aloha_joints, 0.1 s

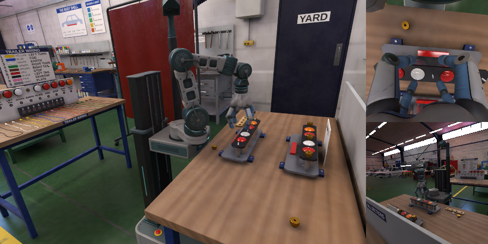R joints 37 -76 -19 130 0 69 -10, 374 50 129, 0 0 -100, 66 75 0, 78, tips 0 -48 158, 49 0 158, 0 49 158, -49 0 158. Torso joints 538. Base. Camera 624 -943 524, -47 81 -35, 87 48 -7
[0.637, -1.322, -0.328, 2.262, -0.005, 1.201, -0.166, 0.49, 0.000, -0.048, 0.158, 0.049, 0.000, 0.158, 0.000, 0.049, 0.158, -0.049, 0.000, 0.158, 0.538, 0.000, 0.000, 0.000]

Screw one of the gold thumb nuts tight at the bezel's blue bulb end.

[1.132, -1.840, -0.194, 2.163, -0.001, 1.170, -0.360, 0.35, 0.000, -0.036, 0.158, 0.037, 0.000, 0.158, 0.000, 0.037, 0.158, -0.037, 0.000, 0.158, 0.538, 0.000, 0.000, 0.000]
